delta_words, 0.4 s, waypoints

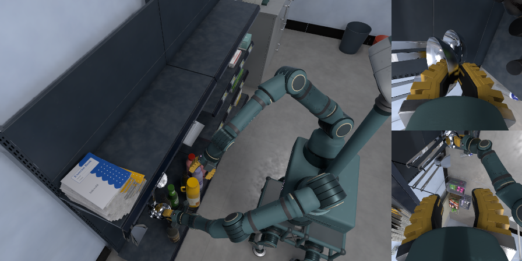R -3 945 522, -45 87 -21, 89 41 -22, 47. L -193 1415 516, -82 45 36, 41 89 -18, 2. Camera 1974, -2 79 62, 100 2 0

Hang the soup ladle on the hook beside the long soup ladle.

R right 0 close 2 L right 0 tipaway 0 open 39
